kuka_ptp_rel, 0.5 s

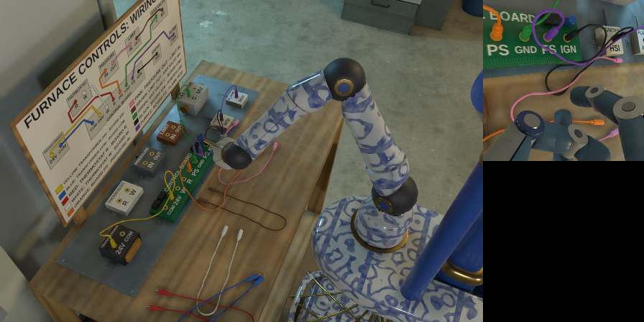R joints 17 31 36 117 94 -54 19, 568 -35 965, 46 -51 -73, -56 -80 21, 24, tips 0 28 102, 14 8 147, -14 7 146. Torso joints 537. Base. Camera 127 798 2071, 26 -58 -77, -91 -42 1

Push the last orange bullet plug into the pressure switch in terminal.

PTP_REL {A1 -3.72, A2 2.77, A3 -3.66, A4 -5.21, A5 11.19, A6 -9.45, A7 36.33}
GRIP(23.1)
